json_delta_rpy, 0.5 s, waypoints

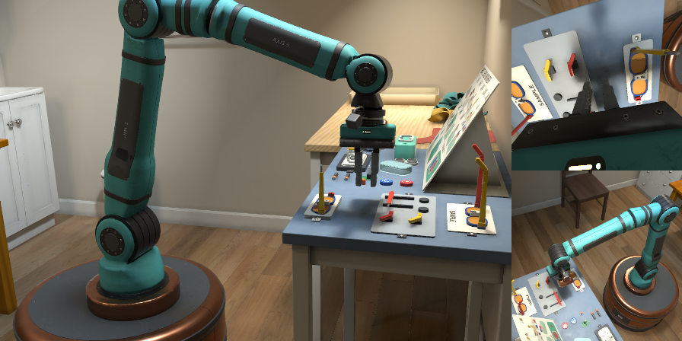R 702 177 78, 4 -10 -99, -91 -41 0, 20. Camera 1307 -836 432, -65 71 -27, 74 67 -3

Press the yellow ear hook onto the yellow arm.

{"arm": {"position": {"x": 82.6, "y": 18.3, "z": -17.8}, "rotation": {"roll": 33.9, "pitch": 14.1, "yaw": 5.3}}}
